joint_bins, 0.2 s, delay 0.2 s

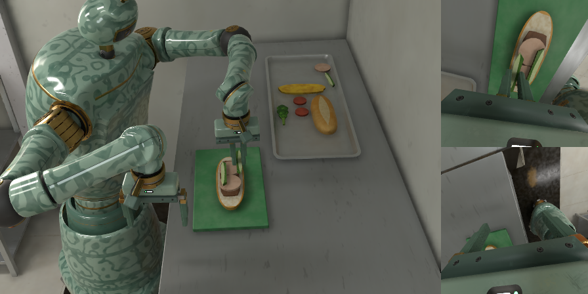R joints 141 73 -104 116 -119 127 -110, 454 -362 958, 0 0 -100, -95 -31 0, 110. L joints 119 1 -91 77 137 -112 46, 532 -53 906, 1 0 -100, -92 -40 -1, 14. Torso joints 164. Base. Camera 918 -1048 1774, -32 73 -61, 93 36 -6

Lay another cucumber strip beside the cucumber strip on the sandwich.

128 128 128 128 128 128 128 255 128 127 128 127 127 128 128 29 128 128 128 128
